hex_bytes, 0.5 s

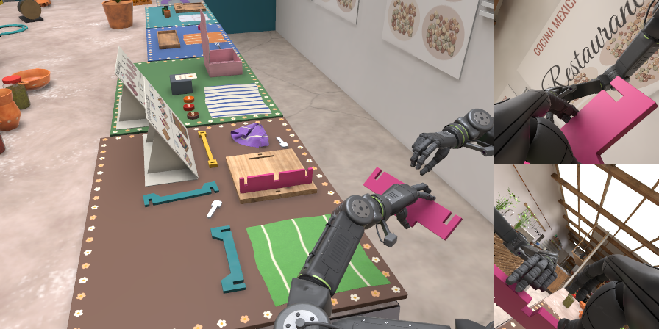R 409 550 871, -61 71 -34, -62 -70 -35, 30, tips 12 18 104, 20 61 105, 5 61 105, -8 34 55, -18 33 50. L 382 610 779, 62 70 34, -61 71 -35, 73, tips 13 3 105, 20 -83 106, 5 -82 105, -9 -36 47, -18 -35 43. Base. Camera 851, -1 52 85, 100 2 0

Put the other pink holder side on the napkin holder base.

7F37E37EE7F8802802A0F8008008008008008008008008008008008008008008007F47EE8198008008004778008008008008008008008008008008008008008008009DB3099A5
